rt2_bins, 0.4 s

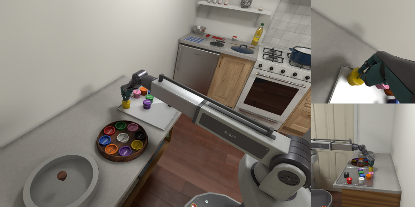R 752 -432 927, 0 0 -100, 77 -63 0, 0, tips 16 49 119, 25 55 121, 4 45 121, -8 29 65, -17 31 58. Camera 508 419 1565, 5 -80 -60, -99 -13 9

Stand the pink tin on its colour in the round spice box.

0 128 128 134 128 128 128 255 128 129 128 128 128 128 129 128 127 128 128 128 128 128 127
